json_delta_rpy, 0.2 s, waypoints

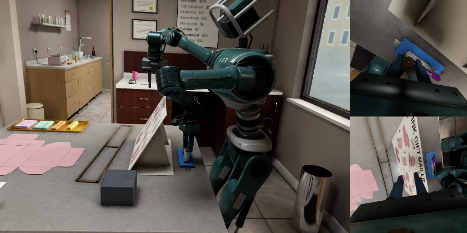R 408 -44 345, 0 -19 -98, -100 0 0, 28. L 245 60 82, 0 1 -100, 39 -92 -1, 37. Base. Camera 375 1177 547, -6 -96 -28, -100 4 5

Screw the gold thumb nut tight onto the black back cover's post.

{"right": {"position": {"x": 0.0, "y": 0.2, "z": 0.1}, "rotation": {"roll": 0.1, "pitch": -0.1, "yaw": 0.0}}, "left": {"position": {"x": -0.1, "y": 0.0, "z": 0.0}, "rotation": {"roll": -0.2, "pitch": -0.5, "yaw": 29.5}}, "base": {"forward": -0.1, "left": 0.0, "turn_left": 0.0}}
